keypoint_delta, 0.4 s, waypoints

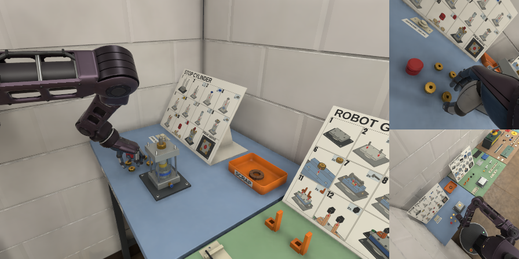R -221 449 657, 0 100 0, 93 0 36, 32, tips 13 17 104, 20 62 105, 5 61 105, -8 33 55, -18 33 50. Base. Camera 1328, 0 44 90, 100 1 0

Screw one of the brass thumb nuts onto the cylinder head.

R499514500497500499505500503t500499500i500500500m500500500l500500500 B499501500
